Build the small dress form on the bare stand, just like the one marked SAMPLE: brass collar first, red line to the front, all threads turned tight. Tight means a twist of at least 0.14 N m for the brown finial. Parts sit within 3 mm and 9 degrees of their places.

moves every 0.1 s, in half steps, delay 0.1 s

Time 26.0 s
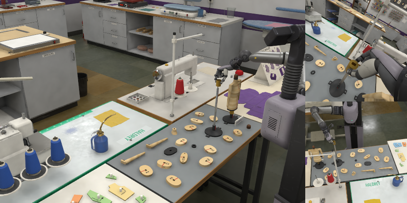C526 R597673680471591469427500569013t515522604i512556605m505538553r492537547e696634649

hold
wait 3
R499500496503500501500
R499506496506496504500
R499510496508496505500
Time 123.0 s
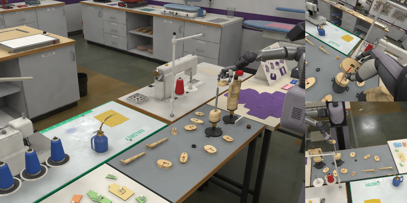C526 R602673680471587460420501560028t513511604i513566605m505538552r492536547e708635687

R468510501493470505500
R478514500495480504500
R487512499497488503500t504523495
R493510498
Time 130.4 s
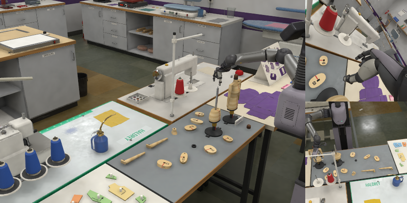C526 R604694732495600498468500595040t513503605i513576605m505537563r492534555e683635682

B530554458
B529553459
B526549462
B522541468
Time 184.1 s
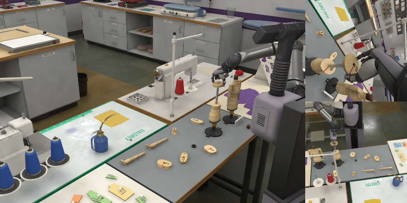C526 R597676679517597519425500566034t513509604i512573606m505538552r491536547e679613646

hold
hold
R497498497
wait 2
R497502497503500501500
R499506496503500503500
R500510494503502503500
R500512496503502503500
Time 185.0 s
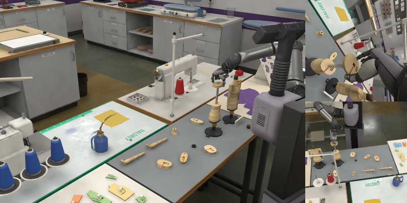C526 R596676679517597520425500566034t513509604i512573606m505538552r491536547e679613646

R500514496
R499516498
R499516496
R499514498
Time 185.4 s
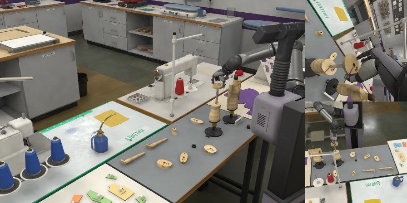C526 R597678679516597521426498567034t513509604i512573606m505538552r491536547e679614646

R499514498
R499514498
R499514498
R497512497t501516498i502483498
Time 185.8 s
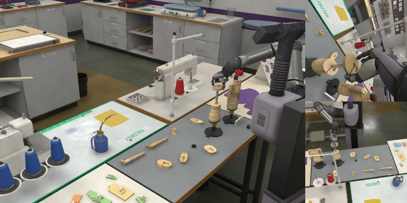C526 R597681679516597521426498567034t513509604i512572606m505538552r491536547e679614647

R499508496
R499504496
hold
hold
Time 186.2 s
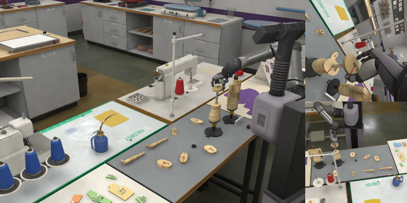C526 R597682679516597521426498567033t512509604i513572605m505538552r491536547e678614647

hold
R499498498495500504500
R500496500490500508500
R500496500482500515500
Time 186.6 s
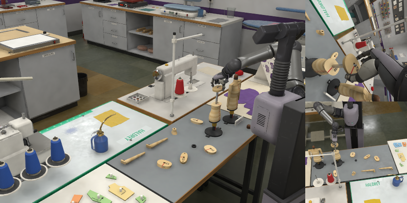C526 R597683679515597520426498567033t512509604i513572605m505538552r491536547e679615648

R503496501476500522500
R503496503471500526500
R503496503468500529500
R503498503467500532500t503516499i500484499
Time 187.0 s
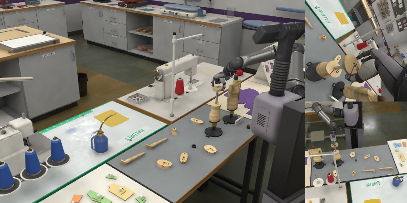C526 R597682679506599509426498567033t512509604i513572605m505538552r491536547e684618649

R503498503465500532500
R503502503465500532500
R503508503465500532500
R503520503465502532500
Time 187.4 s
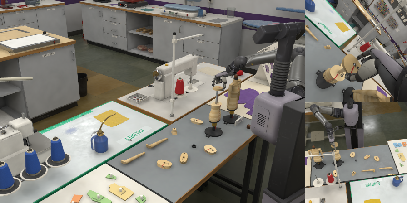C526 R597682679486598489426498568033t513510605i511573605m505538552r491536547e693628652

R503534503466502530500
R503558503471502526500
R503578503479502518500
R501592502487502511500
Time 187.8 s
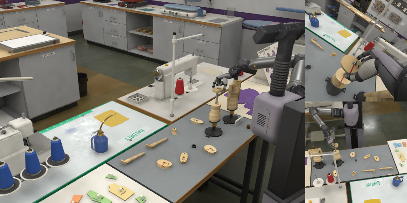C526 R597688679471592472427498568032t514511605i512572605m505538552r491536547e698637654

R500596500
R499582498
R499564498t500511499i501488499
R499540498t500504500i500496500
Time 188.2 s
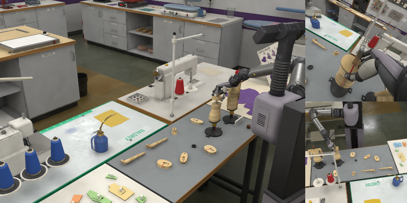C526 R597702679467589469428498569032t514510605i512572605m505538552r491536547e696641656

R499522498500500500500t500499500i500501500
R499510498t500498500i500502500
Rt500497500i500503500
Rt500496500i500504500
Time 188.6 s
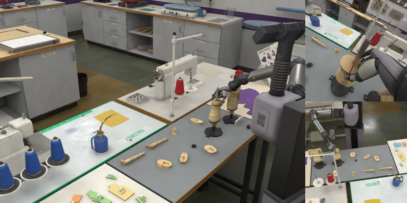C526 R597706679468589468428498569035t513509605i512574605m505538552r491536547e696642656

Rt500490500i500508500m500499504r500499504
Ri500505500m500500505
Rt499494500m500500505r500499504
Rm500500505r500499505
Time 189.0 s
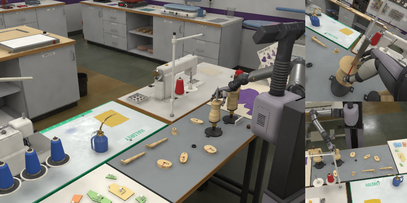C526 R597706679467589469428498569047t513499605i512581605m505538556r491535550e696642656

Rm500499504
R499496498t500497500i500503500m500499504r500499503
R505482502502506499500r500500502
R512468504503514497500
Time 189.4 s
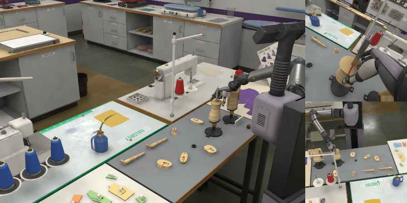C526 R597706679467589469428498569049t512498605i512581605m505537561r491534554e696642656

R518460502506524493500
R519460495509534490500
R516466485508542488500
R514472480510546486500
